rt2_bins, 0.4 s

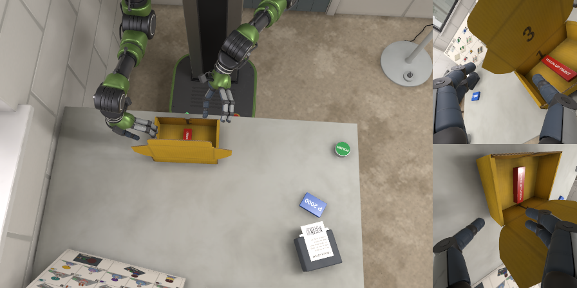R 537 -182 120, 13 57 -81, -2 82 57, 69, tips 0 -44 144, 12 42 145, -12 42 145. L 476 57 200, 91 -5 -42, -36 -62 -70, 97, tips 0 58 146, 12 -57 147, -12 -57 147. Base. Camera 969 108 1435, -30 -3 -95, -8 100 -1

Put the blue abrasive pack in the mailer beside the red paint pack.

0 128 128 128 128 128 128 116 128 128 128 128 128 128 128 128 128 157 200 128 226 105 87 58 128 128 128 128 128 128 128 128 128 128 128 128
